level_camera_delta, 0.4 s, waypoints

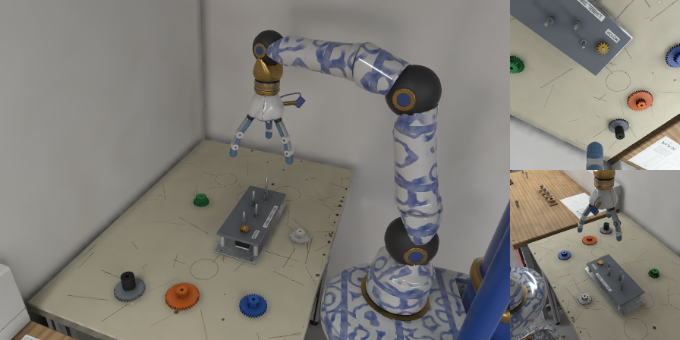R 40 481 898, 0 100 0, -19 0 -98, 142, tips 0 -80 147, 69 40 147, -69 40 147. Base. Camera 785, 2 52 85, 100 -4 0

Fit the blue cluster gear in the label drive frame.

R498557446500499500470t500515500i484491500m516491500 B500500500
